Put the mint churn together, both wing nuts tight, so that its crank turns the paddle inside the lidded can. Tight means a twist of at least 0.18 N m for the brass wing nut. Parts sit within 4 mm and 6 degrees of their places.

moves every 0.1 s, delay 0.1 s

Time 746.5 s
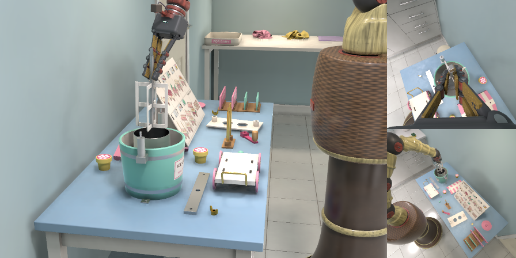C519 R471575593467585459419497559011e570444637

R501498502
R501498504
hold
hold
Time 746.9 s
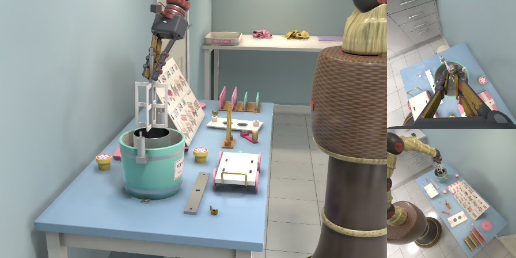C519 R470575593467585459419497559011e570444637

hold
hold
R500501500501501499500
R498504500501501498500
R498507499
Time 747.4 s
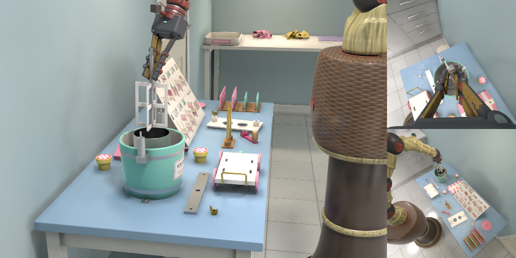C519 R470576593467585459419497559011e570444637

R499507500
R501506501
R502504501
R503502501
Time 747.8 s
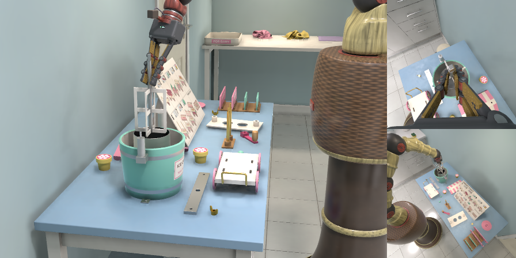C519 R469579593468586460420498559011e567447636

R502500501
R501498501500500499500
hold
hold
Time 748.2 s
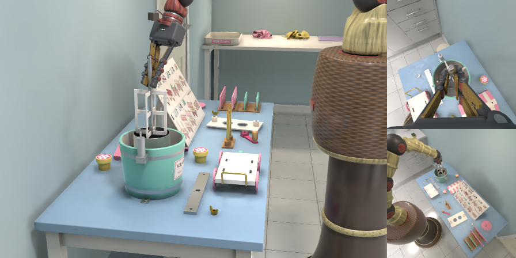C519 R469581593469586460420498559011e567448636

R502508502
R502519502
R502529501
R501531501
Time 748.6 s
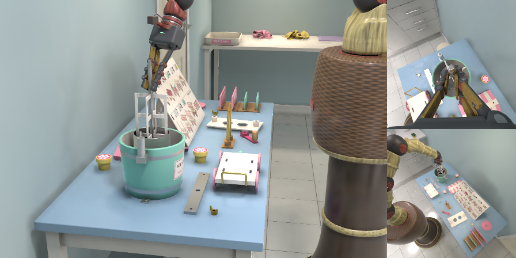C519 R469585593469586460420499559011e565450636

R502532501
R502531502
R502531502
R502531502
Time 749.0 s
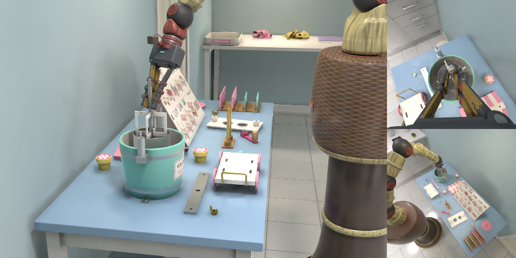C519 R469599593469586460419499559011e559459634

R502530501
R501528501
R502522501
R502514501
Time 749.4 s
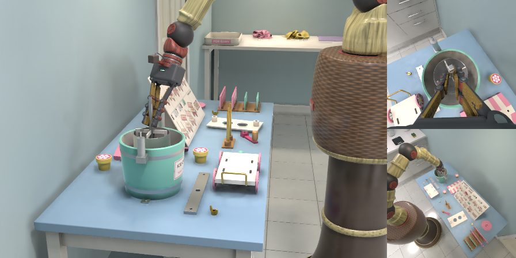C519 R469613593469586460420499559011e554469633

R502505501
hold
hold
hold
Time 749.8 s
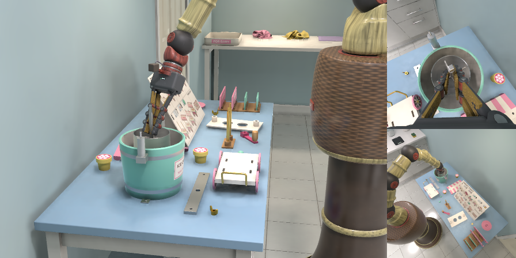C519 R469617593469586460420499559011e553472633

hold
R503502501
R503505501
R503507500
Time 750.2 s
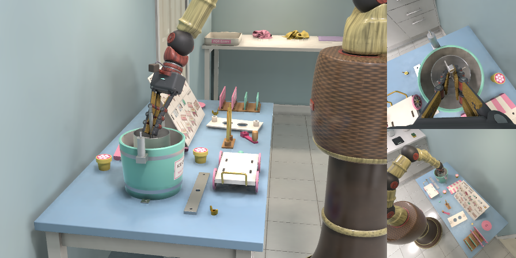C519 R470618593469587460420499559011e553472633

R502504500
R502501501
hold
hold
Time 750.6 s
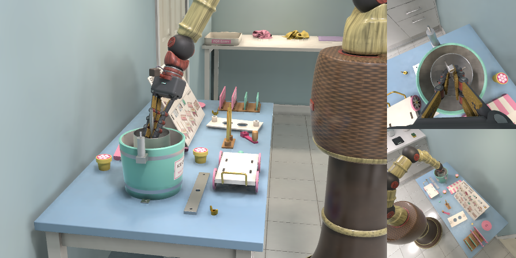C519 R470621592469586460420499559011e552475633

hold
R502499501
R502500501
R502500501
hold
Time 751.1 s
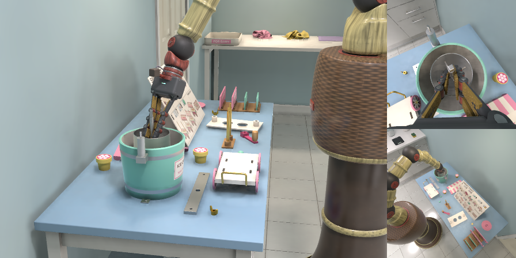C519 R470621593469586460420499559011e552475633

hold
R501500501500500500518
R501499501
hold
hold
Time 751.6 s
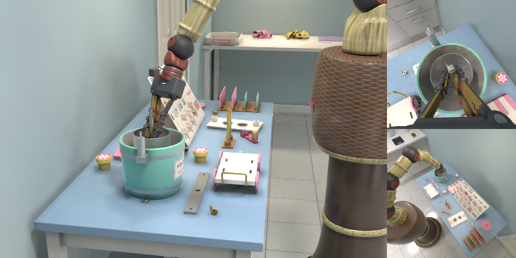C519 R470621592470587460420499559011e552475633

hold
hold
hold
hold
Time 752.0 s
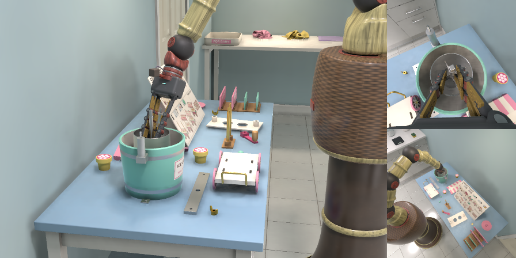C519 R470621593469587460420499559028e552475633

hold
R502498501
R502497501
R502496501
